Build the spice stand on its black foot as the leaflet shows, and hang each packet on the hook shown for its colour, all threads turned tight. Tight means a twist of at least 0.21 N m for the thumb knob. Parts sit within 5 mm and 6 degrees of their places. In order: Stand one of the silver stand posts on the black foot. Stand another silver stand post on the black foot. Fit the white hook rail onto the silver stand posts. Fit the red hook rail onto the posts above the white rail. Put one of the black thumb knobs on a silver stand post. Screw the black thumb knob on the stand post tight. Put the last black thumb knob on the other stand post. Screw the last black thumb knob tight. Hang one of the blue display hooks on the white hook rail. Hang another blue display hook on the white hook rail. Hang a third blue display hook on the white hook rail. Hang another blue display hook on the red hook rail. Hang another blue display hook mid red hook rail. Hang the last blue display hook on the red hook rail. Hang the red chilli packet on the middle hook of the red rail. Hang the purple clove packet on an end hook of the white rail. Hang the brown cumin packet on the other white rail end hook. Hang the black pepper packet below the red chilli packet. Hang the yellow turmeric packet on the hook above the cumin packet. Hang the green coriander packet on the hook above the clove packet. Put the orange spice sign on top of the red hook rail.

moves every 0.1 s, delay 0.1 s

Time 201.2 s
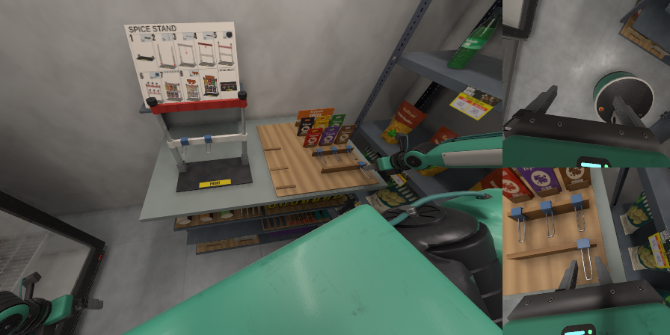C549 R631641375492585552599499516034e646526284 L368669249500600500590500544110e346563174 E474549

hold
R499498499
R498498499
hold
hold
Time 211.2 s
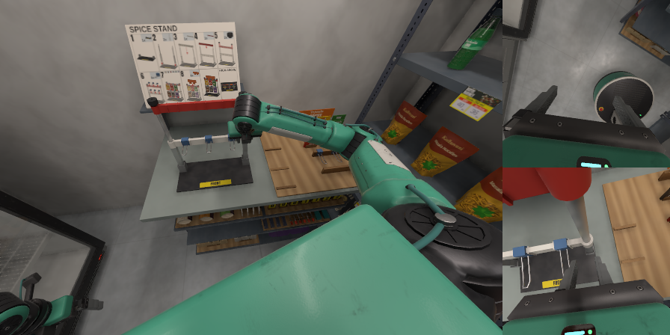C549 R497610383492586551599500515034e591588350 L369669248500600500590500544110e347563174 E474549

R557514506
R556515506
R556515506e554481468
R556515505
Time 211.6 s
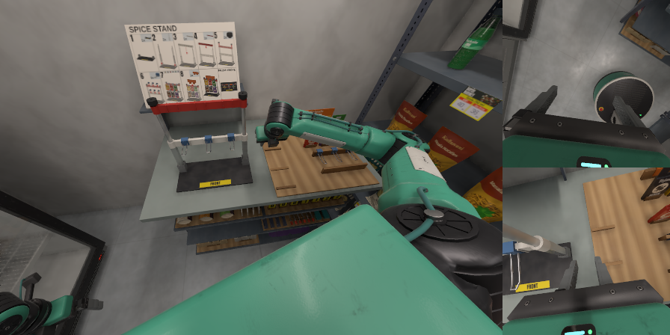C549 R517615386492586551599500515034e609585341 L368669248500600500590500544110e347563174 E474549

R556514505501500500500
R556514505
R556514506
R556514506
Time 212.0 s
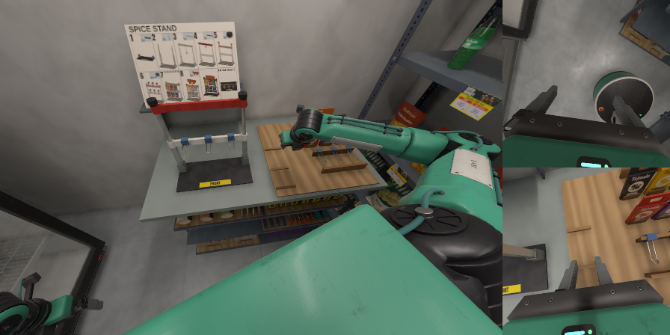C549 R540621389492585552599500516034e629574326 L368669248500600500590500544110e347563174 E474549

R556514506
R556514506
R556514506501500500500
R556514506
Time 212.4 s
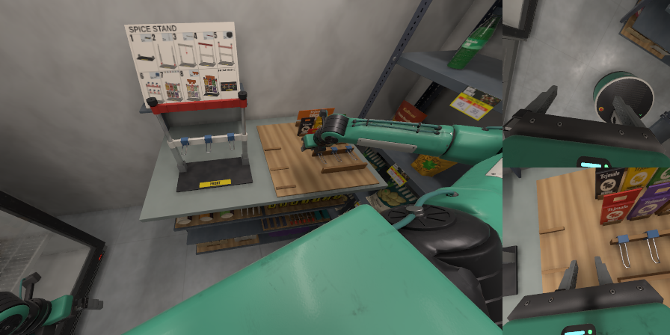C549 R564628392492585552599500516034e640559311 L368669249500600500590500544110e347563174 E474549

R552516506
R547520507
R534523507
R518522507501500500500
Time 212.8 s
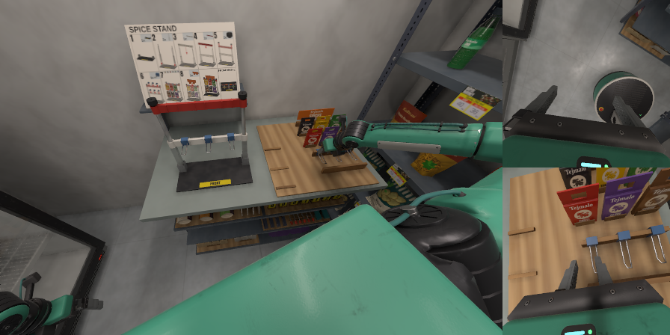C549 R586637395492585552599499516034e644548303 L368669249500600500590500544110e346563174 E474549

R505516504
hold
R500500499
hold
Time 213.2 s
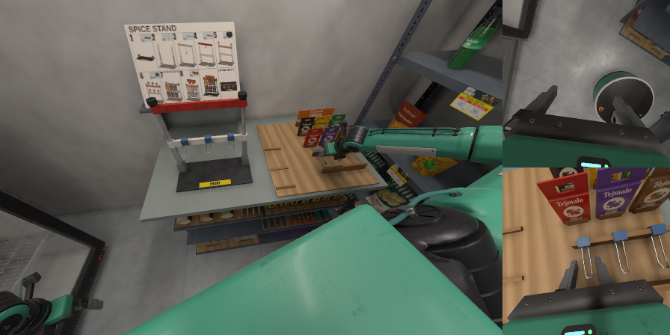C549 R587641396492585553599499516034e644550304 L368669249500600499590500544110e347563174 E474549

hold
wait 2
R498499499
hold
hold
